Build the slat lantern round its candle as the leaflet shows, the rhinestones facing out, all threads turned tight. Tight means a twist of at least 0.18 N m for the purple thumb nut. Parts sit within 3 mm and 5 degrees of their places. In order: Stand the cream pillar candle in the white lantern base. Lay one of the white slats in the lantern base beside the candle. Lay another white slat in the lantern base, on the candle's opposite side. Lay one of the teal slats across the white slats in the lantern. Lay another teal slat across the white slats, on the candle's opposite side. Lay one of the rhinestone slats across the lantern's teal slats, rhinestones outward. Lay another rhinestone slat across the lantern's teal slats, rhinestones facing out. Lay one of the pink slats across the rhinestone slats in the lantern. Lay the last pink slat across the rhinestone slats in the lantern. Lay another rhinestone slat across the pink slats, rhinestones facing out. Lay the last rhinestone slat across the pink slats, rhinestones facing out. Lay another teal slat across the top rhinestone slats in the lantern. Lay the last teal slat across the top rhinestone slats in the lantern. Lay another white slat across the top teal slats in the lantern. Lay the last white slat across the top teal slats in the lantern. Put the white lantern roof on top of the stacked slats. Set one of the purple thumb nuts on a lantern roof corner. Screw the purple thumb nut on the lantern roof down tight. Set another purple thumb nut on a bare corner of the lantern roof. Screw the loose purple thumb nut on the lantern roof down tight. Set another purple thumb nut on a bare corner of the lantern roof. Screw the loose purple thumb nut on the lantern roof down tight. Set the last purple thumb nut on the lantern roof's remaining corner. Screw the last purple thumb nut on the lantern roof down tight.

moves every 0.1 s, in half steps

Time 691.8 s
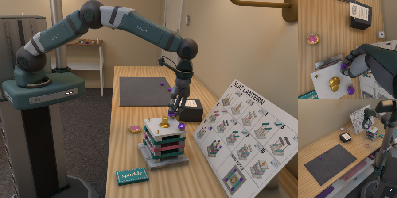C523 R526597451459580456554560559016t515531624i522562625m504563625e451516473

R507502485500594500500
R506502484500606500500
R503504483500608500500
R499504481500608500500
R497502482500608500500
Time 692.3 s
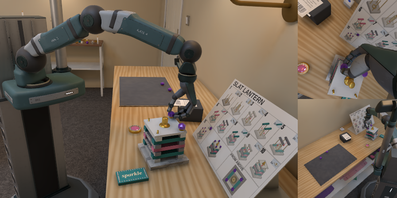C523 R527597450440580507579560491016t515531624i522563625m504563625e452519469

R493502483500608500500
R491502484500608500500
R488502486500606500500
R486502488500606500500
R484502492500604500500
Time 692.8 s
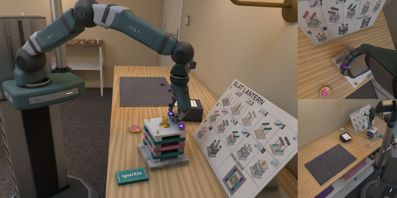C523 R526597448473580554536560429016t515531624i522562625m504563625e446512466

R487502495500596500500
R490502497500560500500
hold
hold
hold
R502500499t501503500i500499500m500499500
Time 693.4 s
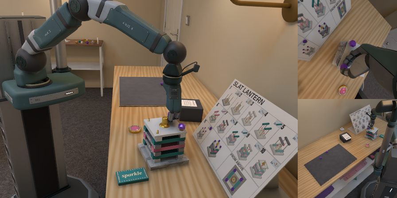C523 R526597447500580560501560420016t515530624i522561625m504562625e443508467

R503498498500498500500t501500500i500501500m500499500
R502496496500492500500t500499500m500501500
R505494497500480500500
R510496500500444500500
R516498506500410500500i500501500m500502500
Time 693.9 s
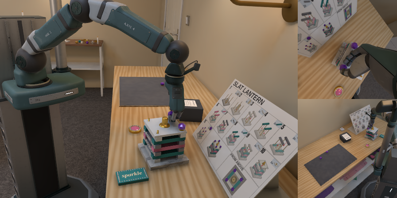C523 R526596447487580559517560422018t515529624i522562625m504563625e445510466

R517500510500392500500i500502500
R515500514500388500500t500499500i500502501
R512500516500386500500m500501500
R507500517500386500500
R504500519500384500500i499501500
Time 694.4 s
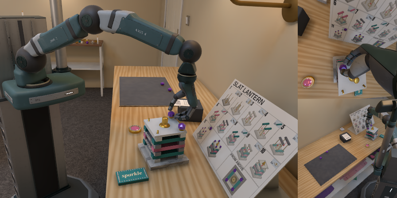C523 R528596449443580519576560475021t515528624i522565626m504565625e452519468

R498500521500384500500
R494498519500384500500
R490498517500384500500
R486500515500386500500
R484500512500388500500
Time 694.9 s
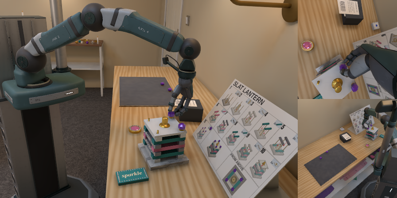C523 R527596452457580458558560555022t515528624i521566625m504565625e451516473

R481498508500388500500
R482498506500388500500
R481500501500390500500
R480500497500392500500
R483500493501394502500
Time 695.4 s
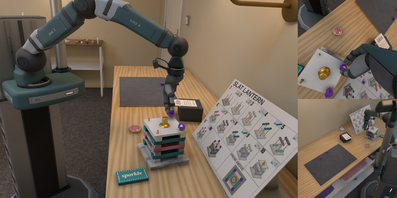C523 R524596452515580441482560578022t515528624i521566625m504565625e444506477

R485500489501396502500
R488500486500398500500
R489500488500404500500
R493498493500440500500
hold
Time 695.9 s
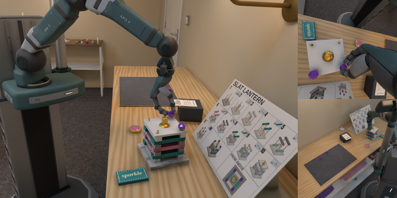C523 R523596450553580471430561538022t515528624i521566625m504565625e438500476

hold
R502500499500500500500
hold
hold
R502504499t500504500i500495500m500495500
R504508495
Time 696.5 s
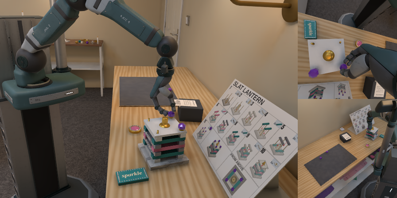C523 R523596450554580472430561537022t515528624i521565625m504565625e438501476

R504508495t500504500i500495500m500495500
Rt501500500i500499500m500500499
R503504498500504500500t501504499i500496499m500499499
R504504499500510500500t501506498i500496498
R506502501500522500500
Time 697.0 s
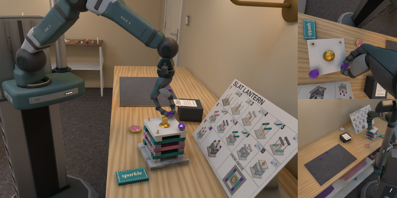C523 R523597450552580470431560540016t515531624i521562626m504563625e439501476

R507502503500540500500
R509502506500570500500m500498499
R513502508500598500500
R516502508500612500500
R518504504500616500500
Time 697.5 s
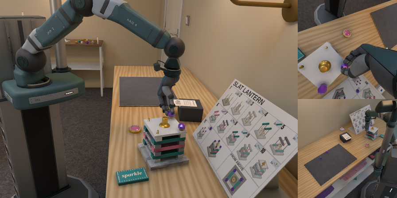C523 R524597451521580443472560575016t514532623i521562625m504563625e444506476

R520504500500618500500
R519502496499614498500
R515502494499596498500
R511502492499574498500
R510502493499564498500
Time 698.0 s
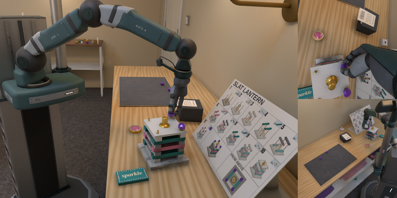C523 R526597451467580449543560567016t515532624i521563625m504563625e450514474

R509502491500562500500
R507502490500562500500
R507502490499562498500
R506502488499562498500
R505502489500564500500
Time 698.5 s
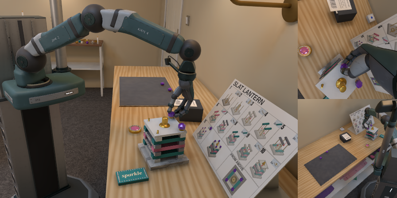C523 R527597451445580475573560533016t515532624i521562625m504563625e452519471

R504502488500564500500
R501502487499562498500
R501502487499562498500
R501502487500564500500
R499502488500564500500
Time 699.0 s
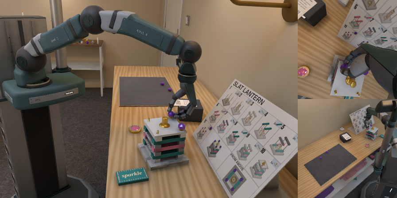C523 R527597450440580509579560487016t515531624i521562625m504563625e452519468

R496502488500562500500
R495502489500562500500
R495502489500562500500
R493500490499562498500
R493500490500562500500
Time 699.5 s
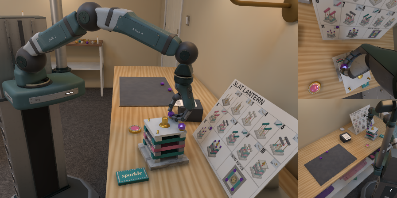C523 R527597448455580540560560447016t515531624i521561625m504563625e449516467

R493502493500562500500
R493502493500566500500
R487502492500584500500
R485500493500598500500
R489500498500568500500
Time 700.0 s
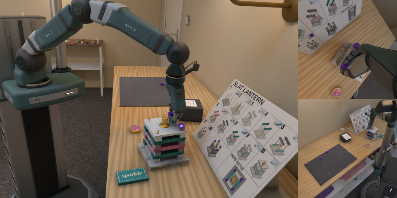C523 R526597447493580560509560421016t515530624i521561625m504563625e444509467

hold
R500502500t501505499i500498500
R500502500500500500500t501506499
hold
Rt501504499
R499500498500498500500t500501500i500499500m500499500
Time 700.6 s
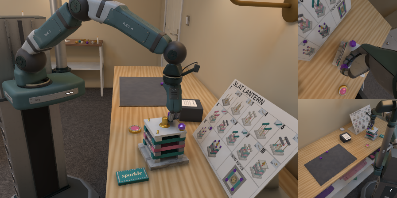C523 R526597447500580560501560420016t514530624i521561625m504563625e443508467

R500498497500496500500t500499500i500501500m500501500
R502496496500492500500t500499500i500502500m500502500
R503494498500482500500
R510494500500446500500
R516498506500410500500i500502500m500501500
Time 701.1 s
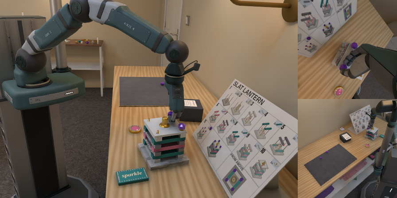C523 R526596447488580559517560422019t514529624i521562625m504564625e445510466

R517502510500392500500i500502500
R515500514500386500500t501499500i500502500
R512498516500386500500
R507500517500386500500
R504500519500384500500
